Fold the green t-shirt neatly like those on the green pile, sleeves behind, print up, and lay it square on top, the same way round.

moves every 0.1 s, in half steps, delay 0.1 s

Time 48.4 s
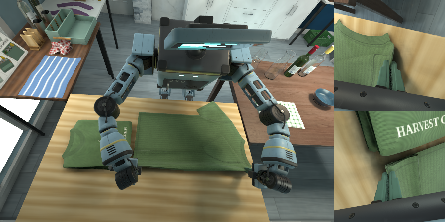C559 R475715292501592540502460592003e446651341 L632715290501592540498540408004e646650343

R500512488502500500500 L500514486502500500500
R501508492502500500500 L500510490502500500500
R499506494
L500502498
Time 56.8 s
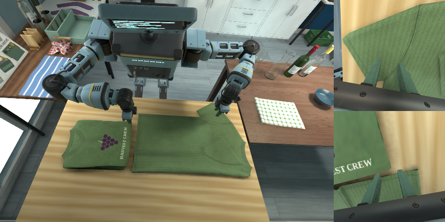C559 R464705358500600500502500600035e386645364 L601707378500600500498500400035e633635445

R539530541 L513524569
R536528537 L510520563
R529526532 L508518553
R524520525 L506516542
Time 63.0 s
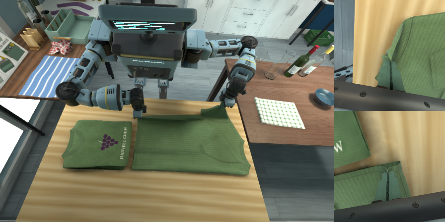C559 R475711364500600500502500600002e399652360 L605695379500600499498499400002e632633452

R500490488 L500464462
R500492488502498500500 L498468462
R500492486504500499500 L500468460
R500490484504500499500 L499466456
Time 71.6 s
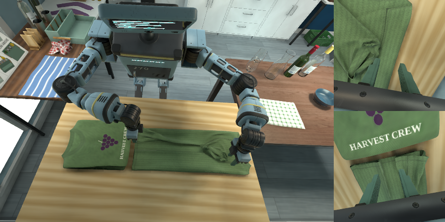C559 R474696325500600493502507600040e403639358 L603696298500598482498482402040e616644384

R500482514510500500500 L500484514
R499494506 L499494506
L500498502502500500500
hold
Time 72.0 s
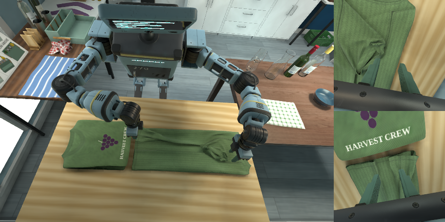C559 R474691328500600500502500600040e403638357 L603691302500599485498485401040e617642386

hold
hold
B503497500
B507491500
B512484500
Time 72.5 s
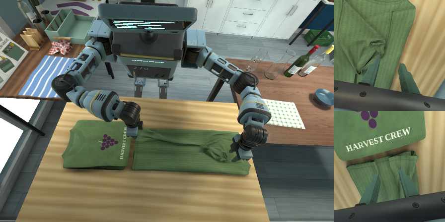C559 R474691328500600499502501600040e402638357 L603691301500599486498486401040e616642385

R495502497502500500500 B517479499
B521474499
B524470500
B526467500
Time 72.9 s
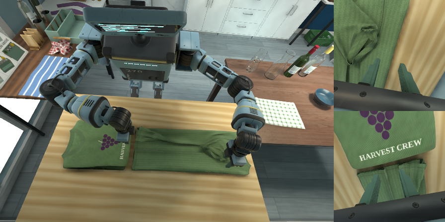C559 R463691320500600500502500600040e394638350 L592691293500599486498486401040e607642378

L498500500 B527466499
B527466499
B526467500
B524469500
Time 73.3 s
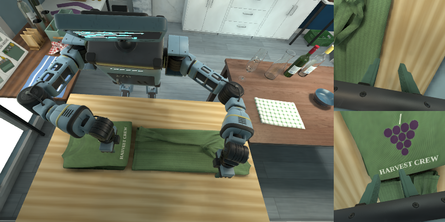C559 R447691308500600500502500600040e379638339 L576691282500599486498486401040e592642366

B522472500
B519476499
B514482499
B509488500
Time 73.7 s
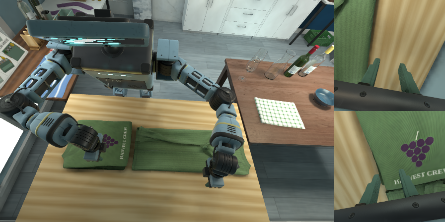C559 R435691299500600500502500600040e366638330 L564691272500599486498486401040e580642357

B504495500
hold
hold
hold
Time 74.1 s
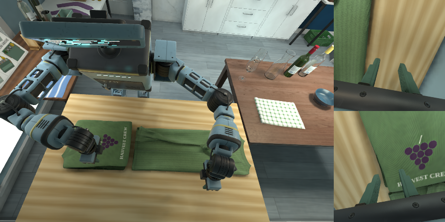C559 R433691298500600500503500600040e362638327 L562691271500599486498486401040e576642354

hold
R502500500500498500500 L495500505500502500500
R506500499500496500500 L491500509500504500500
R510500498500490500500 L487500518502510500500
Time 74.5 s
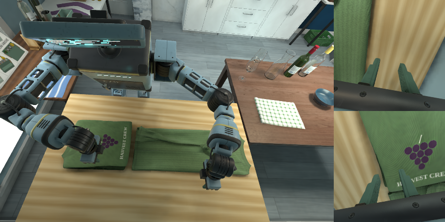C559 R434691298500600500501500600040e363638327 L562691272500599486497486401040e577642355

R514500498500486500500 L478500528502514500500
R518502497500480500500 L467502537502518498500
R524502498500476500503 L461502546504524497503
R528504498500472500500 L454504554506528497500
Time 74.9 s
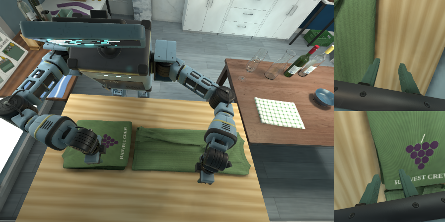C559 R437691298500600501489499599040e366638327 L556691278499599487485487402040e579642358

R532506497500470500500 L450504558506530499500
R532508495498468500500 L448504559504532499500
R532508497498468500500 L446504557504532497500
R534508497500468500500 L444506557506532497500
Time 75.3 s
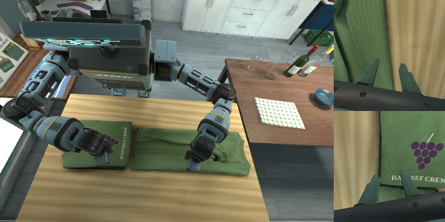C559 R444693297499600500466500594043e372638325 L545692291499600491462491408043e582642363

R534510497500468498504 L446508557506532499504
R534512497500468498500 L446508555506532499500
R534512497500468500500 L445506553506532497500
R534510497498468500500 L445508551506532497500
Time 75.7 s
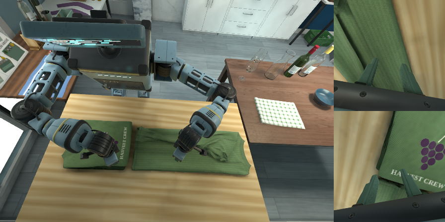C559 R451695296500600500444500583047e379640325 L533693303499600495441495419047e583643365

R534512497498468500500 L445510551506532499500e497498492
R534512499500468500500 L445510551504530499500
R534512499500468500503 L445508549504530497504
R534514499500468500500 L443510549504532497500
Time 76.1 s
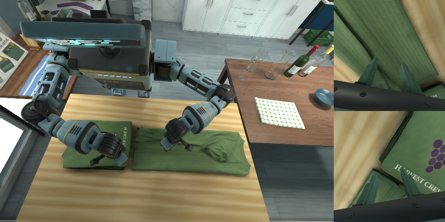C559 R459697296500600500426500567047e387641325 L520695314499600498424498436048e582643363

R534514499500468498500 L442512547504532499500
R534516499498468498500 L444516545502532500500
R534518499498468500500 L444520543500532500500
R535520501500468500500 L442524543500532500500
